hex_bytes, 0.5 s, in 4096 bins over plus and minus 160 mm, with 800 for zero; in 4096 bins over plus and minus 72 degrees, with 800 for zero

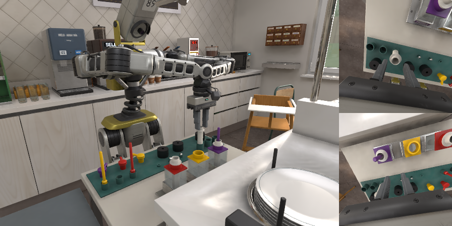R 117 290 759, 0 100 0, -80 0 -60, 30. L 136 325 912, 0 100 0, -80 0 -60, 44. Base. Camera 1279, -1 30 95, 100 2 0

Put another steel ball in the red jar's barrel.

464B6AA627FE807803BAD8008008008008008009AB800800800
